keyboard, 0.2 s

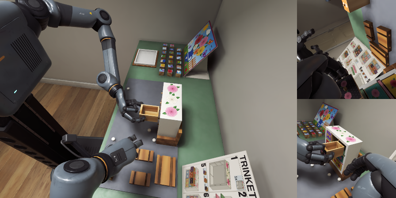R -84 479 182, -19 91 37, 89 0 45, 74, tips 17 1 124, 28 92 125, 6 92 125, -13 40 66. L -16 520 352, 96 26 -13, 14 1 99, 49, tips 17 -12 123, 26 -78 125, 6 -78 124, -14 -43 57. Base. Camera 719, 1 77 64, 100 -2 0

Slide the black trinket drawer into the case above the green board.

L> d3 r1 i1 e1 x15
